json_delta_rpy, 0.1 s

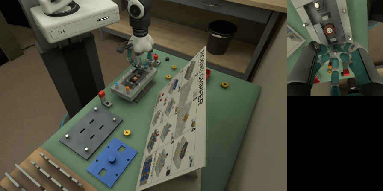R 366 189 100, 0 0 -100, -64 76 0, 24, tips 0 -21 147, 19 -6 146, 12 16 146, -12 16 146, -19 -7 146. Base. Camera 938 -186 636, -57 38 -73, 57 82 -2

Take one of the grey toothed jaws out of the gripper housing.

{"arm": {"position": {"x": 0.2, "y": 0.0, "z": -5.3}, "grip": 0.16}}
